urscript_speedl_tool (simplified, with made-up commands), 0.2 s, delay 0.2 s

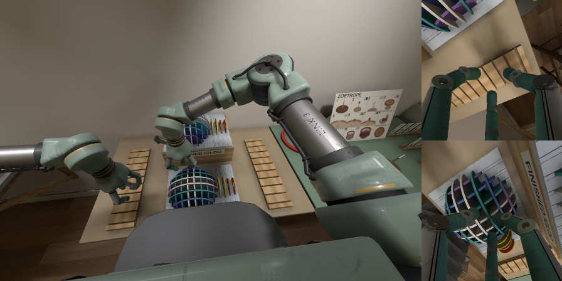R -115 509 311, 0 100 0, 79 0 61, 31, tips 0 -30 146, 9 5 146, -26 16 146. L -303 512 203, 1 100 0, 11 0 -99, 40, tips 0 28 147, 24 -14 147, -24 -14 147. Base. Camera 683, 0 75 66, 100 0 0

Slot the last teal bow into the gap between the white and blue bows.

right: speedl(in_tool([-0.108, 0.197, -0.034, 0.05, 0.00, 0.37]), a=5)
right: rq_move(184)
right: set_thumb([0.000, 0.000, 0.000])
right: set_index([0.000, 0.000, 0.000])
right: set_middle([0.000, 0.000, 0.000])
left: speedl(in_tool([0.000, 0.000, 0.000, 0.00, 0.00, 0.00]), a=5)
left: rq_move(183)
left: set_thumb([0.000, 0.000, 0.000])
left: set_index([0.000, 0.000, 0.000])
left: set_middle([0.000, 0.000, 0.000])
set_base([0.000, 0.000, 0.00])
